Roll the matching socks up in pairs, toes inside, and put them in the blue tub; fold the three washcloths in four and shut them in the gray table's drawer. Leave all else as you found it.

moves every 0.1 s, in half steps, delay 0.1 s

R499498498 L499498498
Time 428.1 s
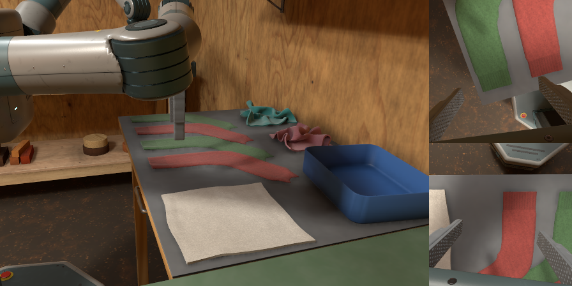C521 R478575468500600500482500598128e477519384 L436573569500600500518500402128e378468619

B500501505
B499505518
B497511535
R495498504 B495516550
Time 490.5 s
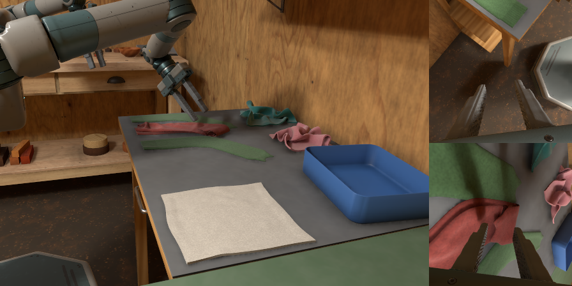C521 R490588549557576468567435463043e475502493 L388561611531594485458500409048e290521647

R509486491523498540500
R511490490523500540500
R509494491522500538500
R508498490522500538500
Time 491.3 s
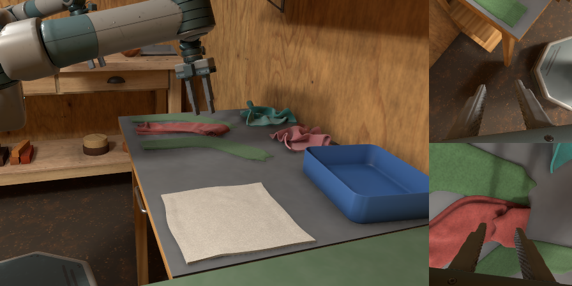C521 R493587547517598490587481454048e486508467 L387561611531594485458500409048e289521647

R510502489522500538500
R510502489522500538500
R512502488521500541500
R514504487521500541500
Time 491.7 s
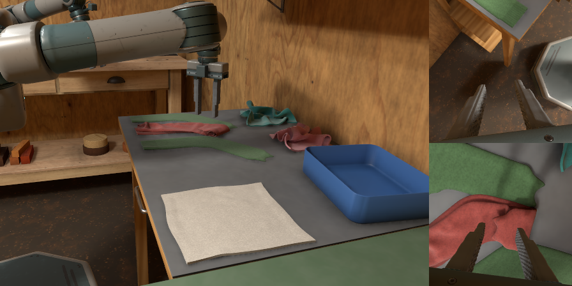C521 R495587545495600503588506453052e490515458 L387561611531594485458500409048e289521647

R516504486521500541500
R514504487522498538500
R514506487522498538500
R516508486522500538503
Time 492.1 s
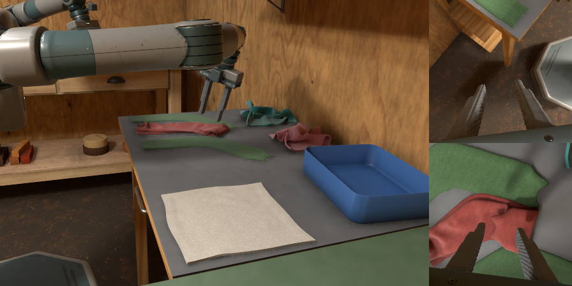C521 R498588544472595514584531456052e491524452 L387561611531594485458500409048e289521647

R517510485521500541500
R517510485520500539500
R512508488514500526500
R507504492509500514500
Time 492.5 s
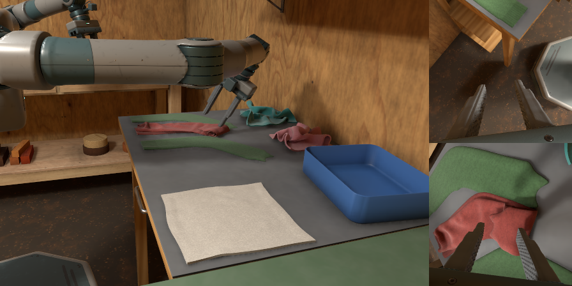C521 R501590542452584525575554461055e491533450 L387561611531594485458500409048e289521647

R500500496
hold
hold
hold
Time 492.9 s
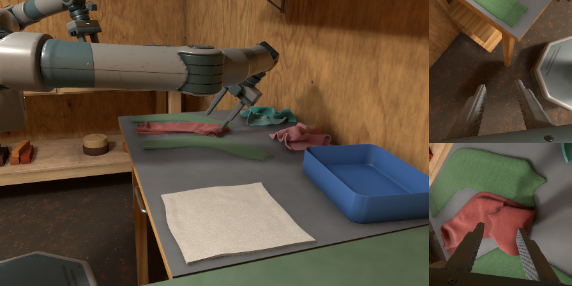C521 R501591541449582527573558462055e491534450 L387561611531594485458500409048e289521647

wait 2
R499496498495504489511
R498496501487508477523
R498496501480510467500e499452498
R498498501479510464512
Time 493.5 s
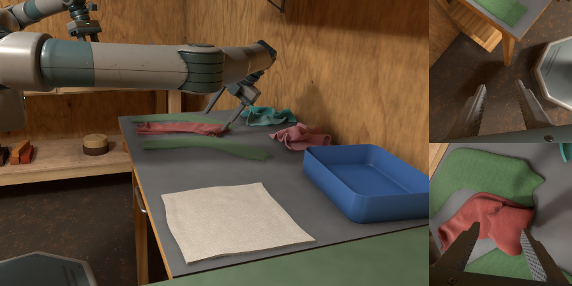C521 R501591541455586524575551458078e491530449 L388561611531594485458500409048e289521647

R498498501479512464500
R498502501480512465505
R498512501480508465500
R500522500480504467500
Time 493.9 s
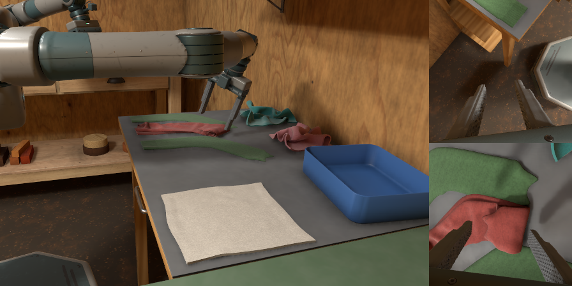C521 R501591542475596515580529448096e491522451 L387562611531594485458500409048e289521647

R499532498483502473500
R499534498487500477500e496490529
R499532498491500486500e496496520
R499526498497500493496
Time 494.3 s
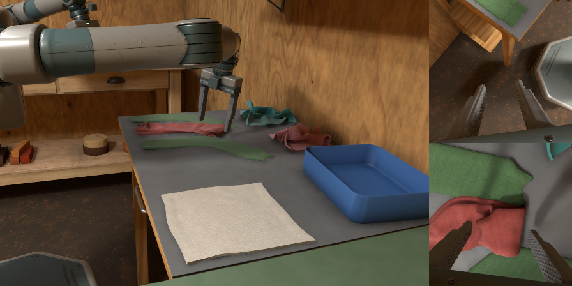C521 R501596542490599506583511445096e490520455 L387562611531594485458500409048e289521647

R499516498
R499510498500500500493
R500504496501500502500
R500500496502500504492
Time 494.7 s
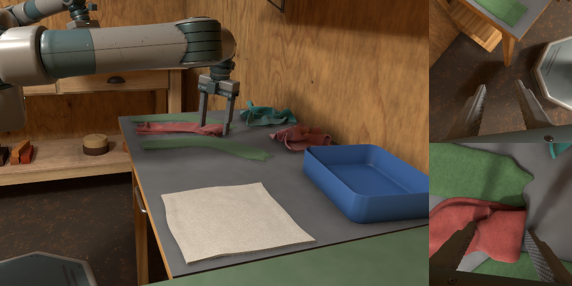C521 R501599542492600505583509445085e490520455 L387561611531594485458500409048e289521647

R502498495
R502498495504500505492
R504498494
R506498493504500505493
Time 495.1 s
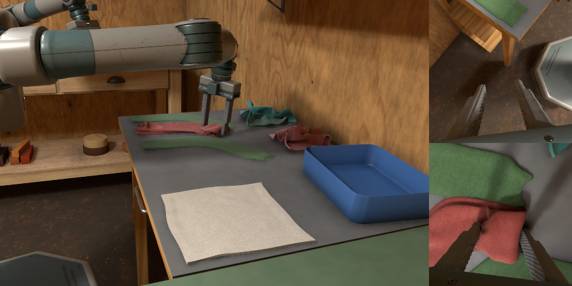C521 R501599542490599506583512445069e491521454 L387561611531594485458500409048e289522647

R507498492
R509498491502500504492
R511498490502500504500
R511498490502500504493
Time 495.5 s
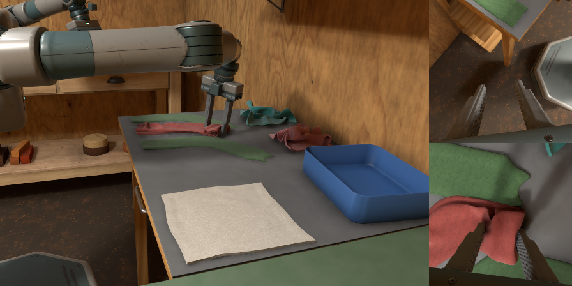C521 R503599541488599508583514446054e491522453 L387561611531594485458500409048e289522647

R513498490503500503500
R513498490503500503500
R509498491
hold
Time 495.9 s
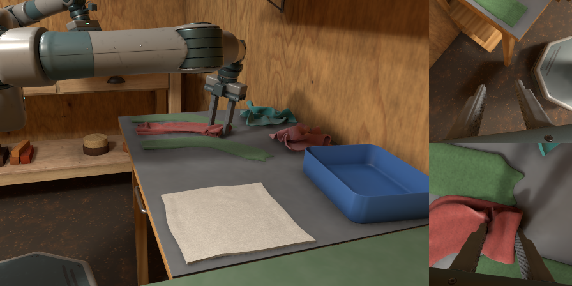C521 R505599539486599509582517446047e491523451 L387561611531594485458500409048e289522647

hold
hold
R501498497502500504492
R500498496505500506490
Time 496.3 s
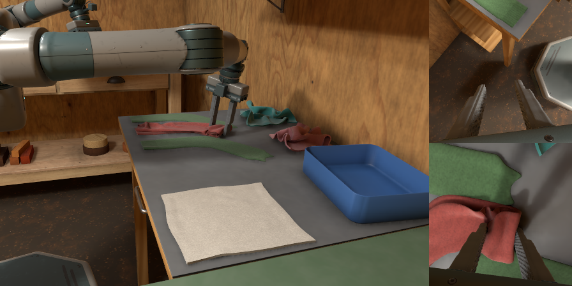C521 R505599539485598510582517446045e491523451 L387561611531594485458500409048e289522647

R502498495506500508490
R502498495506500508490
R503498497506500508490
R503500497505500506490
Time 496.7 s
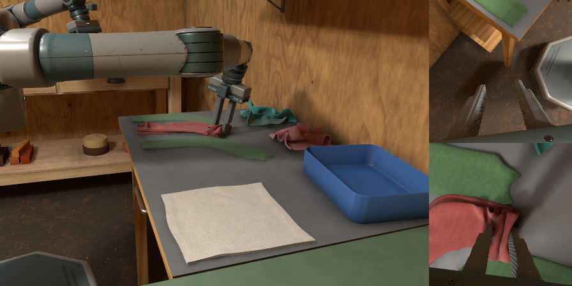C521 R506599539481597513581523447025e491525450 L387561611531594485458500409048e289522647

R501500497503500505500
R500500496502500504491
R500500496502500504500
R501500497503500503495
